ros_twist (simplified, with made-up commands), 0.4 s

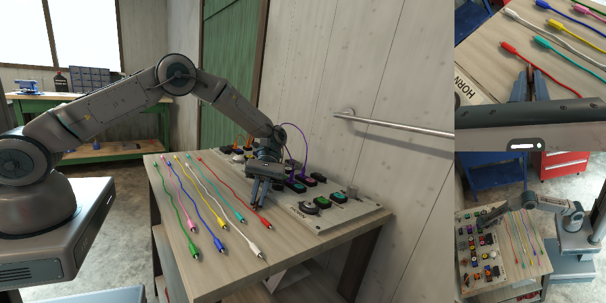R 602 -68 15, -42 -62 -65, -83 56 0, 12. Base. Camera 385 -521 318, 24 92 -31, 97 -24 7

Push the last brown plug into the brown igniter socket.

twist: {linear: {x: 0.012, y: 0.024, z: 0.091}, angular: {x: 0.08, y: -0.09, z: -0.02}}
gripper: {position: 0.000}
cmd_vel: {linear: {x: 0.000, y: 0.000}, angular: {z: 0.000}}
